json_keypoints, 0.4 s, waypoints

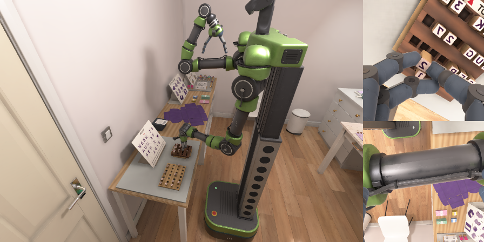R 267 -214 1587, 0 0 -100, 100 0 0, 126, tips 0 -75 146, 12 74 147, -12 74 147. L 452 -9 883, 0 7 -100, 46 -88 -6, 0, tips 0 11 145, 12 -12 145, -12 10 129. Base. Camera 211 986 1831, 20 -81 -56, -98 -22 -3
{"right": {"points": [266.8, -213.9, 1707.1, 193.5, -214.0, 1587.2, 339.6, -213.9, 1586.9], "thumb": [0.0, -74.8, 145.6], "index": [11.5, 73.6, 146.7], "middle": [-11.5, 73.6, 146.7]}, "left": {"points": [451.9, -17.5, 1002.3, 456.3, -18.2, 882.0, 447.0, -0.5, 883.2], "thumb": [0.0, 11.4, 144.8], "index": [11.5, -11.7, 145.4], "middle": [-11.5, 10.3, 128.7]}, "base": [0.0, 0.0, 0.000]}

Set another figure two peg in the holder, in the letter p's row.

{"right": {"points": [266.1, -213.6, 1707.2, 192.9, -213.6, 1587.3, 339.0, -213.6, 1587.1]}, "left": {"points": [453.0, -29.7, 1001.0, 457.8, -31.5, 880.7, 448.4, -13.8, 881.8], "thumb": [0.0, 3.3, 141.4], "index": [11.5, -4.7, 142.7], "middle": [-11.5, 12.1, 128.3]}}
